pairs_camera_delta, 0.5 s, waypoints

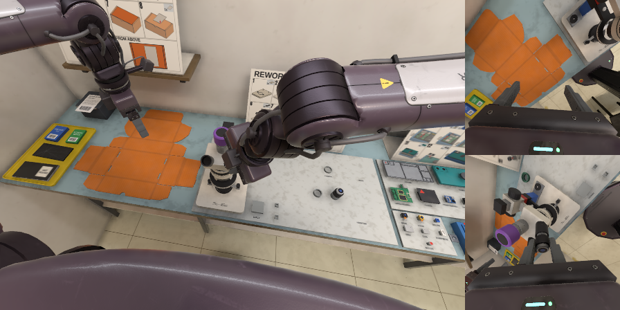R -4 19 468, -33 23 92, 38 92 -10, 29. L -278 -96 562, 0 57 82, 57 67 -47, 92. Base. Camera 671, 0 -57 -82

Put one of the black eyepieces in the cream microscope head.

R: position x=+1 y=+0 z=+8 rotation rx=-0.1 ry=+0.2 rz=+0.0 grip=-11 | L: position x=+0 y=+0 z=+0 rotation rx=+0.0 ry=+0.0 rz=+0.0 | base forward=+0 left=+0 turn_left=+0.0
